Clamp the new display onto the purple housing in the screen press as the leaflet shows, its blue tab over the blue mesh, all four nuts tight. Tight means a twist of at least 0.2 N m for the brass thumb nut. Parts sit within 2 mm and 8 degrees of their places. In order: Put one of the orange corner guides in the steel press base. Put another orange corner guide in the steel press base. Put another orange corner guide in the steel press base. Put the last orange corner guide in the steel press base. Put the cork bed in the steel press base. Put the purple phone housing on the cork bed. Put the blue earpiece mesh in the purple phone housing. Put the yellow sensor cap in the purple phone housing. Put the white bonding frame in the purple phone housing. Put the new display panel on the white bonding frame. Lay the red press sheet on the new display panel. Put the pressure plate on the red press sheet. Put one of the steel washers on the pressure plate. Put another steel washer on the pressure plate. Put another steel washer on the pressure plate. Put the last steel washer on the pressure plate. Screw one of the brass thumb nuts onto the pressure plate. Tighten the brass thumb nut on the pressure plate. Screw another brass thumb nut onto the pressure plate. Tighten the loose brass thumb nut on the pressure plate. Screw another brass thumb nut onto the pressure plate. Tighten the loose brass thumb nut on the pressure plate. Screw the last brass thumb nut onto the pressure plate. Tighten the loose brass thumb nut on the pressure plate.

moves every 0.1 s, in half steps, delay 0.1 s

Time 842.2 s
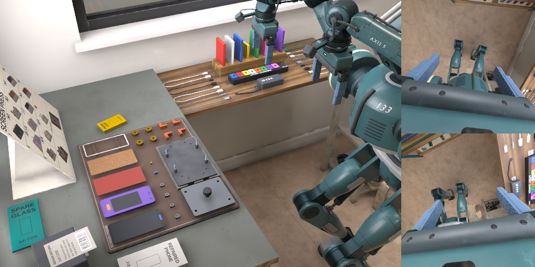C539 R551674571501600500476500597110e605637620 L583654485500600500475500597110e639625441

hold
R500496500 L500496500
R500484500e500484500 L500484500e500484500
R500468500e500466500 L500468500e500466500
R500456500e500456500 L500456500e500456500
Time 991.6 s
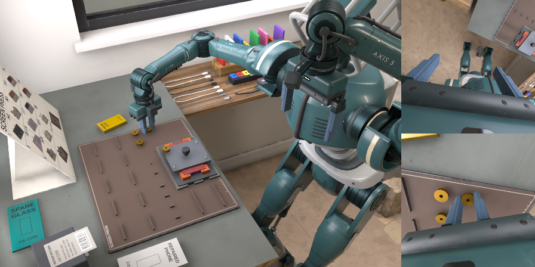C539 R450732539501600500569499573024e501673594 L552628415500600500444499583110e618605399

R500500500500500500495
R502488500500492500500
R504466498500480500500
R521444481500454500500
R549432457502422500500
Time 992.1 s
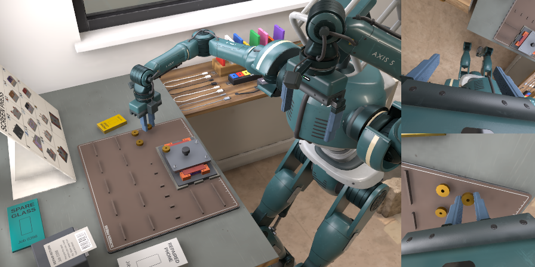C539 R452725537501600500554499584024e501672594 L552628415500600500444500583110e618605399

R570440437502402500500
R583458425500396500500e485492485
R591478422500396498500
R594488418500396498500
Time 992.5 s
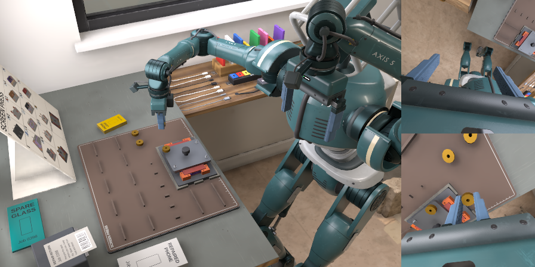C539 R470715522500600501481499598024e498670591 L552628415500600500444500583110e618605399

R594496418500396498500
R594500416500396498500
R594502418500396498500
R594506418500396498500e457508417
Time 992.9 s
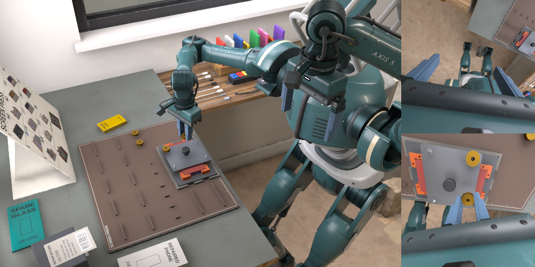C539 R490715504500600501416499555024e490673578 L552628415500600500444500583110e618605399

R577514433500412498500e467510426
R547526459500440500500
R521526481498470500500
R508512495498488498500
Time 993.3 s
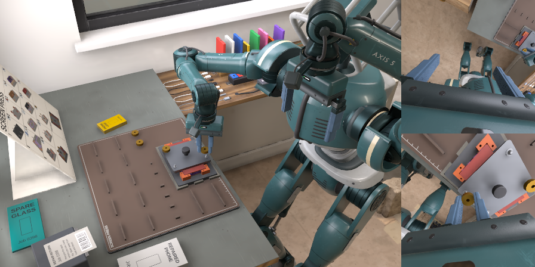C539 R502719494500600501400500510024e485676566 L552628415500600500444500583110e618605399

R502502498
hold
R500500500
R500502502
R500508500500502502500
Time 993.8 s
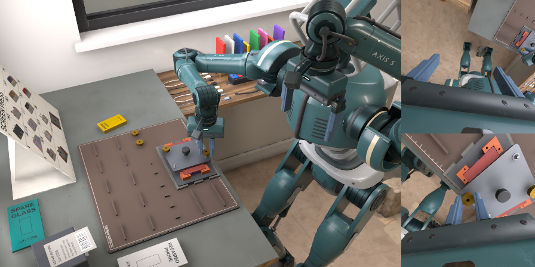C539 R502719494501600500400501508024e485676567 L552628415500600500444499583110e618605399

R498512500
R500510500
R500506500
hold
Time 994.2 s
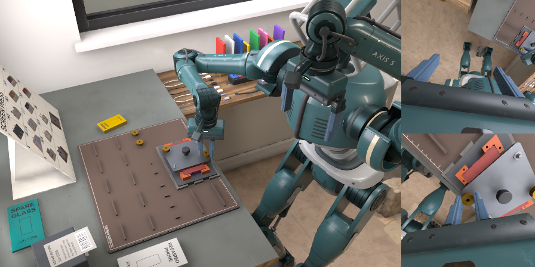C539 R502721494500600500400500509024e485677567 L553628415500600500444499583110e618605399

hold
hold
R500502500500550500507
R500500500500598500500
R500500500500616500500
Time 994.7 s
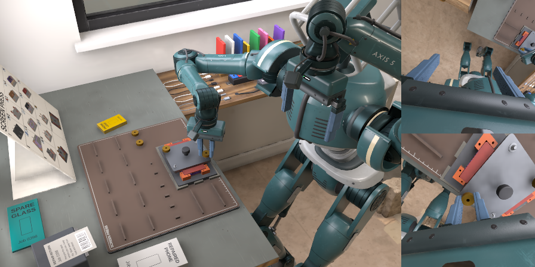C539 R502721494500600501410500543024e485678566 L552628415500600500444499583110e618605399

R500500500500616500500
R498500500500616500500
R498500500500618500500e500498502
R498500500500618502500
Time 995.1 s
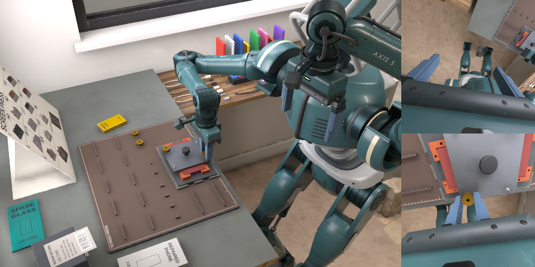C539 R503721494501600501476499597024e485678566 L553628415500600500444499583110e618605399

R498500500500616502500
R498500500500616500500
R498500500500616500500
R498500502500618502500
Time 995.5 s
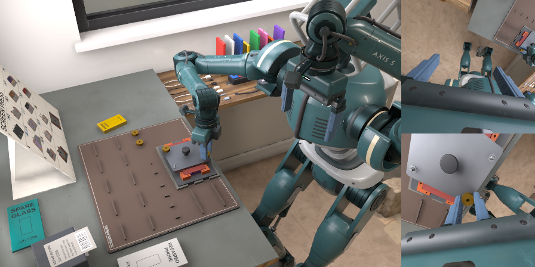C539 R503721494501600501559498581024e486679566 L553628415500600500444499583110e618605399

R498500502500618502500e500496502
R500500502500618502500
R500500502500616500500
R500500502500616500500
